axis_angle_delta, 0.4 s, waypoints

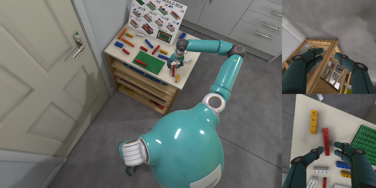R 485 -290 817, 1 1 -100, 59 81 1, 26, tips 0 -22 145, 12 21 146, -12 21 146. L 7 320 234, -68 31 -66, 1 -90 -43, 30, tips 0 24 146, 12 -23 147, -12 -23 147. Base. Camera 25 257 1828, 35 -21 -91, -48 -88 2

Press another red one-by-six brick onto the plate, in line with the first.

right position: -0.1 -0.1 -0.6; rotation: -0.13 0.99 -0.08 0.3; gripper: 2.5; thumb: 0.0 0.1 -0.1; index: 0.0 0.0 0.0; middle: 0.0 0.0 0.0
left position: 0.0 0.0 0.0; rotation: -0.03 0.91 0.42 0.7; gripper: 3.0; thumb: 0.0 0.0 -0.1; index: 0.0 0.0 0.0; middle: 0.0 0.0 0.0
base: 0.0 0.1 0.0
